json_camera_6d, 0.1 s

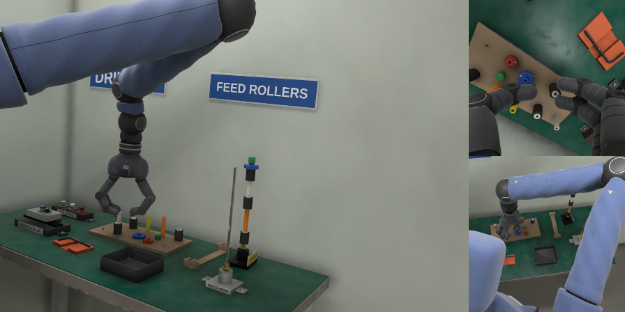R -311 165 1284, -12 98 15, -99 -11 -9, 26, tips 0 -25 158, 15 24 161, -15 23 160. Camera 441, 9 -99 -13
{"arm": {"position": [-0.311, 0.165, 1.284], "rotation": [0.069, 0.155, -0.986, -0.990, -0.109, -0.086], "gripper": 0.026, "thumb": [0.000, -0.025, 0.158], "index": [0.015, 0.024, 0.161], "middle": [-0.015, 0.023, 0.160]}}

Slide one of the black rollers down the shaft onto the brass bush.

{"arm": {"position": [-0.333, 0.172, 1.313], "rotation": [0.104, 0.150, -0.983, -0.989, -0.087, -0.118], "gripper": 0.026, "thumb": [0.000, -0.025, 0.158], "index": [0.015, 0.024, 0.161], "middle": [-0.015, 0.023, 0.160]}}
